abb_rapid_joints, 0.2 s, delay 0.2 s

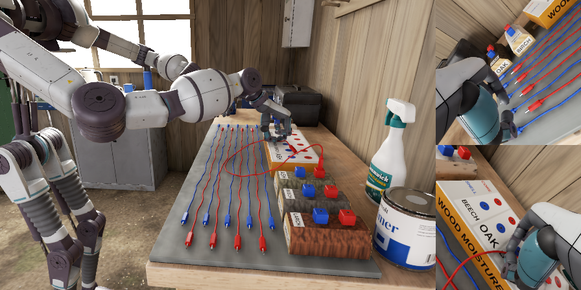R joints 62 13 -53 69 27 -63 18, 875 21 73, 11 -11 -99, 92 40 6, 0, tips 24 48 133, 28 67 135, 9 54 84. L joints 55 67 -67 114 26 -64 54, 641 391 78, 9 25 -96, -100 0 -9, 3, tips 24 -41 133, 27 -76 136, 8 -54 93. Torso joints 566. Base. Camera 741 -882 377, -9 94 -33, 100 9 0
T_ROB_R: MoveAbsJ [61.8,12.7,-53.0,69.0,27.3,-62.7,18.4], vmax, fine, tool0;
T_ROB_R: g_MoveTo 0.0;
T_ROB_R: Set_thumb [24.4,47.7,132.7];
T_ROB_R: Set_index [27.7,67.4,134.6];
T_ROB_R: Set_middle [8.9,54.1,83.8];
T_ROB_L: MoveAbsJ [55.3,67.3,-66.9,114.0,26.4,-64.3,53.9], vmax, fine, tool0;
T_ROB_L: g_MoveTo 3.3;
T_ROB_L: Set_thumb [23.9,-41.3,133.0];
T_ROB_L: Set_index [26.8,-75.8,135.6];
T_ROB_L: Set_middle [8.5,-54.2,93.0];
Set_torso [566.4];
Set_base [0.0,0.0,0.0];

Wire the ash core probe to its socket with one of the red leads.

T_ROB_R: g_MoveTo 6.0;
T_ROB_R: Set_thumb [24.4,39.9,133.2];
T_ROB_R: Set_index [26.6,76.7,135.3];
T_ROB_R: Set_middle [8.9,53.4,92.0];
T_ROB_L: g_MoveTo 3.2;
T_ROB_L: Set_thumb [23.9,-41.5,132.9];
T_ROB_L: Set_index [26.9,-76.6,135.6];
T_ROB_L: Set_middle [8.5,-54.2,93.2];
Set_base [0.1,0.0,0.0];
